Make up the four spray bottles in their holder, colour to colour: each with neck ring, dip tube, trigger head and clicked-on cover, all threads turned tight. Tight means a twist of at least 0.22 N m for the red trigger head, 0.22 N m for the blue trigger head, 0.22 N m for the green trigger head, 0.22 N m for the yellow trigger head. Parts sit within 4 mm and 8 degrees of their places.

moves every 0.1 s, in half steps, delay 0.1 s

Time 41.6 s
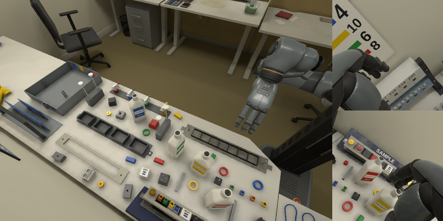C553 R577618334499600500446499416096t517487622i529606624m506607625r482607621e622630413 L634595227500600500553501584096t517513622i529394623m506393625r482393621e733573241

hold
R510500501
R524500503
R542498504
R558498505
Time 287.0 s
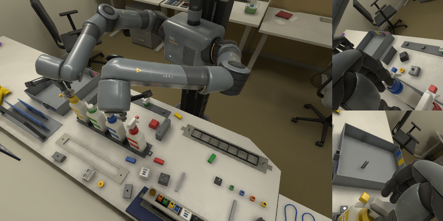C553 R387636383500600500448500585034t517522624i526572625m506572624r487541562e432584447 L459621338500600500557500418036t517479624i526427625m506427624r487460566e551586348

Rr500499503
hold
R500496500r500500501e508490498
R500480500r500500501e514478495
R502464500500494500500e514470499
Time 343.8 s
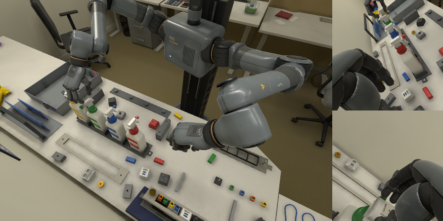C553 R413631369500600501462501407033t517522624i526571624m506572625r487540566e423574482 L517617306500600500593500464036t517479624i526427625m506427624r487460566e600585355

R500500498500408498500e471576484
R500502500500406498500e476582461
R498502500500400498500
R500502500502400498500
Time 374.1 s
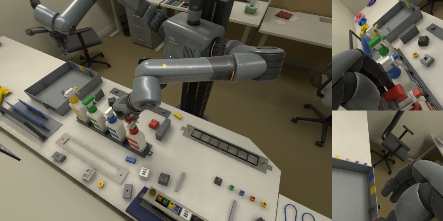C553 R368620440499600500449500586036t517521624i526573625m506573625r487540566e429564496 L468628340500600500588500453016t516471624i525438625m506437625r486457557e572575351

L496516500502498502500
L494532500504496502500
L496534502504496502500
L498526502
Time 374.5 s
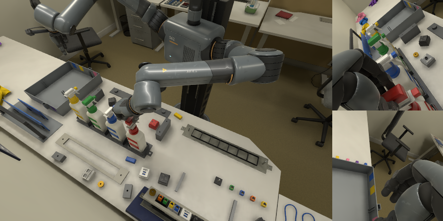C553 R368620440500600500449500586036t517521624i526573625m506573625r487540566e429564496 L467632341499600502589502454016t516471624i525438625m506437625r486457557e572576351

L500520500
L500518500
L502512500
hold
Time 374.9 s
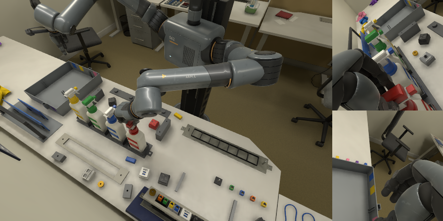C553 R368620440500600500449500586036t517521624i526573625m506573625r487540566e429564496 L467637341499600502589502455016t516471624i525438625m506437625r486457557e572578350

hold
L500502500
Lt502485496i499510497m500508497
L500504500t504472489i499516494m500514493r500500501
L500506500t506459480i498523490m500520489
L500508500t507458479i498523490m500520489e496496500
L500514498i498524490r500500499e496496500
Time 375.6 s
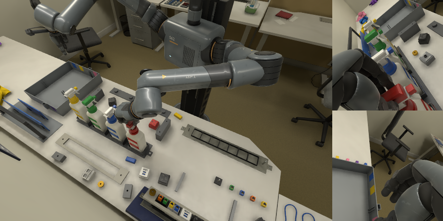C553 R368620440500600500449500586036t517521624i526573625m506573625r487540566e429564496 L467637341498600502589502455014t516470623i525439625m506438624r486457558e572578350

L500520498
L502528498502500498500
L502536498
L502542498t507458478i498523490m500519491
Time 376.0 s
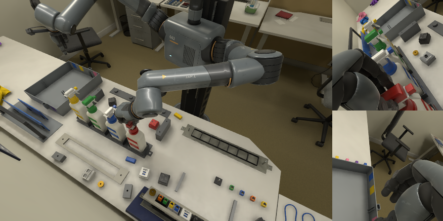C553 R368619440499600500449500586036t517521624i526573625m506573625r487540566e429564496 L466637341498600502589503455014t516469623i525439625m506438624r486457557e572577350

L502540498
hold
hold
L500530498
R496502496 L500522498
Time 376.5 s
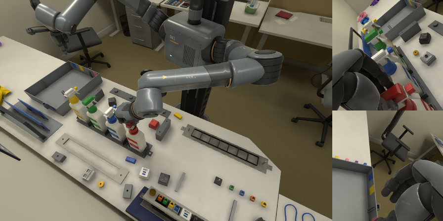C553 R368619441499600500449500586036t517521624i526573625m506573625r487540566e429564496 L466638341497600502589503455014t515469623i525439625m506438624r486457557e572578350

L500512498
L502502498
R498500496 L502494498
R500500496 L502486498
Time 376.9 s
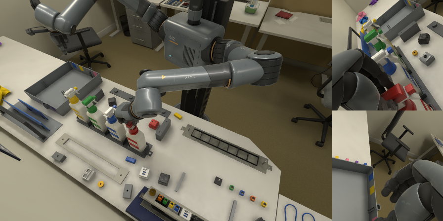C553 R368620440499600500449500586036t517521624i526573625m506573625r487540566e429564496 L466637341499600503589502455014t515469623i525439625m506438624r486457557e572578350

L500486498
L500492500
hold
hold
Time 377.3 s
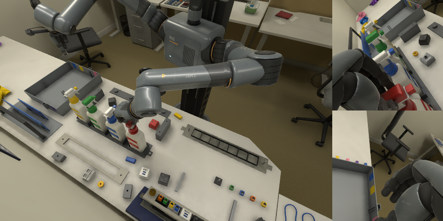C553 R368620440499600500449500586036t517521624i526573625m506573625r487540566e429564496 L466636341499600503589502455014t515469623i525439625m506438624r486457557e572577350

L500508500
L502514500
hold
L500502500
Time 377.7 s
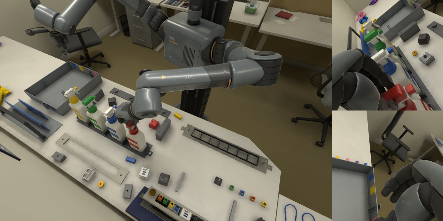C553 R368620440500600500449500586036t517521624i526573625m506573625r487540566e429564496 L467637341499600503589502455014t515469623i525439625m506438624r486457557e572578350

L500502500
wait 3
Lt503477492i499512496m500511496
Lt500501500i500501500m500501500
Li500499500m500499500
Lt500501500i500498500m500498500
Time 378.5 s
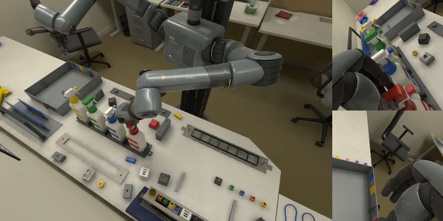C553 R368620440500600500449500586036t517521624i526573625m506573625r487540566e429564496 L467637341499600503589502455017t515471624i525438625m506437625r486457557e572578350

Lt500500499i500498500m500498500
Lt500502500i500498500m500498500
Lt501508500i501491500m500491500r500501504
Lt501512500i501487499m500487499r500502506
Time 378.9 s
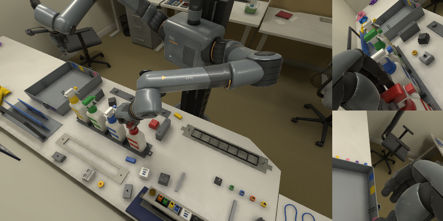C553 R368620440500600500449500586036t517521624i526573625m506573625r487540566e429564496 L467638341499600503589502455022t515473623i525435625m506434625r486458557e572578350

Lt501515500i502484499m500483500r500502507
Lt501514500i501486500m500486500r500501505
Li501491500m500492500r500500504
hold
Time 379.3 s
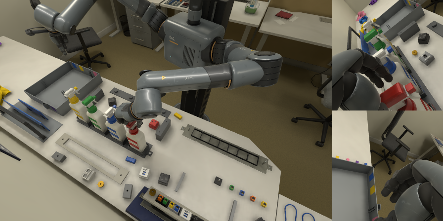C553 R368620440500600500449500586036t517521624i526573625m506573625r487540566e429564496 L467638341499600503589502455057t517489623i527417625m506416625r487460565e572578350

hold
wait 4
L500498500
L500488500
L498468498e498486508
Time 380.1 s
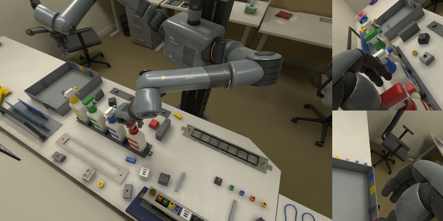C553 R368620440500600500449500586036t517521624i526573625m506573625r487540566e429564496 L467637341499600503589502455061t517492623i527415625m506414624r487459566e572578350

L491464478500496500500e486486507
L475480449498494500500
L468518434498492498500
L468560436500492498500
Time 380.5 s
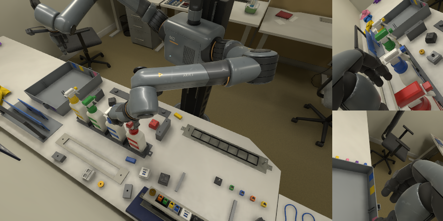C553 R368619440499600500449500586036t517521624i526573625m506573625r487540566e429564496 L463632334499600502590502457061t517492623i527415625m506414624r487459566e568577350

L475590449498492500500e459536486
L484600465498492500500e471536490
L491604480498492500500e479538489
L495608490498494500500e485538491
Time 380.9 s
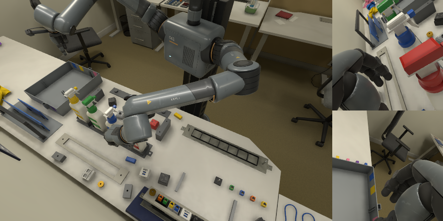C553 R368620440500600500449500586036t517521624i526573625m506573625r487540566e429564496 L458651324500600502593501463061t517492623i527415625m506414624r487459566e559584347

L500608496498494500500e489538491
L500606498498494500500e490540493
L500592500498494500500e486534495
L500568500
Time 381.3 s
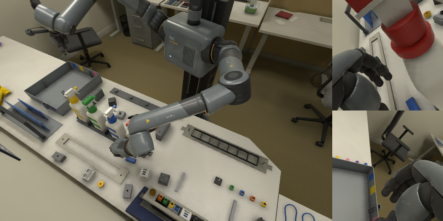C553 R368620440500600500449500586036t517521624i526573625m506573625r487540566e429564496 L458675323500600501594500467061t517492623i527415625m506414624r487459566e556593345

L500538500498498502500
L500516502
hold
hold
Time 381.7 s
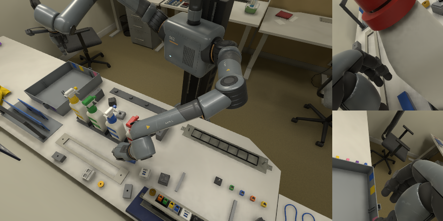C553 R368620440500600500449500586036t517521624i526573625m506573625r487540566e429564496 L458682323500600500595500468061t517492623i527415625m506414624r487459566e554597345

hold
L502514500
L504532502
L504544502
L504546502
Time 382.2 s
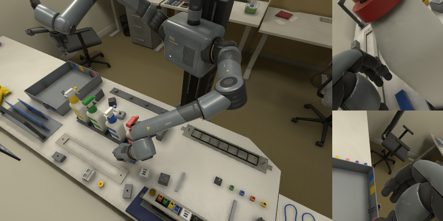C553 R368620440500600500449500586036t517521624i526573625m506573625r487540566e429564496 L458685323500600500595500468061t517492623i527415625m506414624r487459566e554599345

L502542502500498500500e490516501
L500532500
L500518500
hold
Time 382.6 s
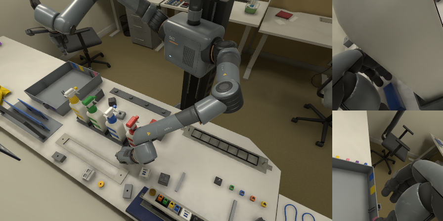C553 R368620440500600500449500586036t517521624i526573625m506573625r487540566e429564496 L459694323500600500595500469061t517492623i527415625m506414624r487459566e552603345

hold
hold
hold
L500502500t500496500i500503500m500503500
L500504500t500493500i500505500m500505500
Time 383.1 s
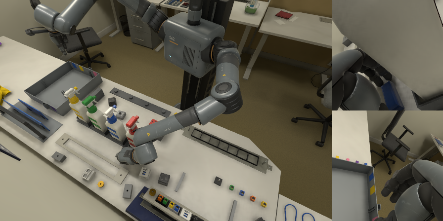C553 R368620440500600500449500586036t517521624i526573625m506573625r487540566e429564496 L459695323500600500595500469061t517492623i527415625m506414624r487459566e552604344

L500506500i500505500m500505500
L500504500t500495500i500505500m500505500
Lt500496500i500505500m500505500
Lt500496500i500505500m500505500
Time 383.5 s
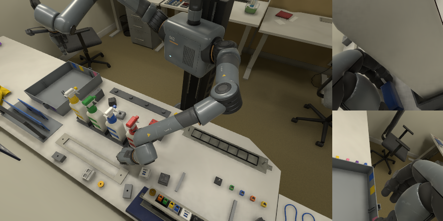C553 R368620440499600500449500586036t517521624i526573625m506573625r487540566e429564496 L459696323500600500595500469049t517487623i526421625m506421624r487459566e552605344

Lt500496500i500505500m500505500
Lt500499500i500501500m500500501
Lt500495500i500501500m500501500
L500500500t500491499i500503499m500503499r500500497
L500482500t501488499i500504499m500504498
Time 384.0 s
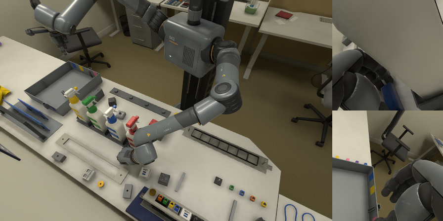C553 R368620440500600500449500586036t517521624i526573625m506573625r487540566e429564496 L459696323500600500595500469046t517486624i526424625m506424625r487459566e552604345

L496458500500496500500r500500497
L490428499500488500500t501489499i500506500m500506499r500500497
L486406497500482500500r500500497e505432510
L480396495500478500500r500500497e501428514
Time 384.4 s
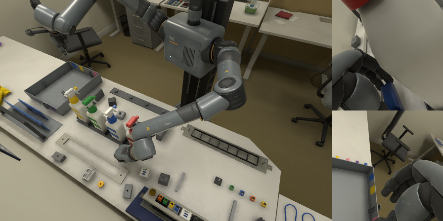C553 R368620440500600500449500586036t517521624i526573625m506573625r487540566e429564496 L457684323500600500597500474044t517485624i526424625m506424624r487459562e553599345

L478396493502476500500r500500497e499432518
L478398493502478500500e497438520
L477396491500478500500r500499498e495440522
L478396493500476500500e493442524
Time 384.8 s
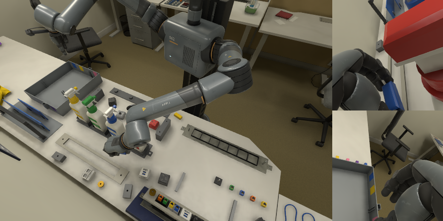C553 R368620440500600500449500586036t517521624i526573625m506573625r487540566e429564496 L452662321500600500600500492044t517485624i526424625m506425625r487459559e553584348

L476396495500476500500e492448527
L476398495500478500500r500499499e488452527
L478398493500478498500e486456529
L478396493500478500500e484460529
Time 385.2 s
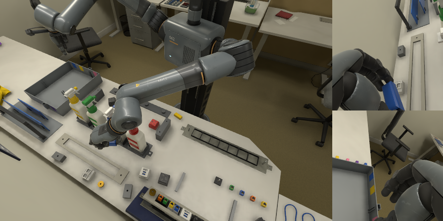C553 R368620440499600500449500586036t517521624i526573625m506573625r487540566e429564496 L447639320500600500600500509044t517485624i526424625m506425625r487458557e552572354

L476396493500476500500e480464529
L476396493500476500500e476468529
L478398493500478500500e470472532
L478398493500478500500e466478532
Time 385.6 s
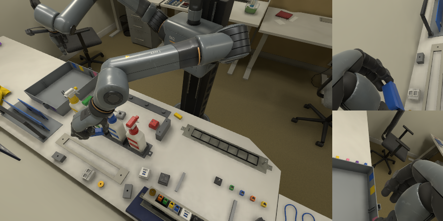C553 R368620440499600500449500586036t517521624i526573625m506573625r487540566e429564496 L442616318500600500596500527044t517485624i526424625m506425625r486458557e547564360

L476398493500476500500e458484532
L472402500500474500500e448488537
L467414512500472500500e442492543
L456456537500470500500e451488545
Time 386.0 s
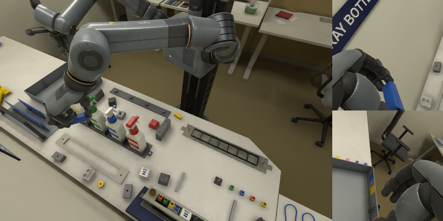C553 R368620440499600500449500586036t517521624i526573625m506573625r487540566e429564496 L436595317500600500589500545044t517485624i526424625m506425625r486458557e538561368

L451504559500468498500e467484546
L456542571500470498500e482480541
L468562572500474500500e494474538
L490574571500474500500e508472530
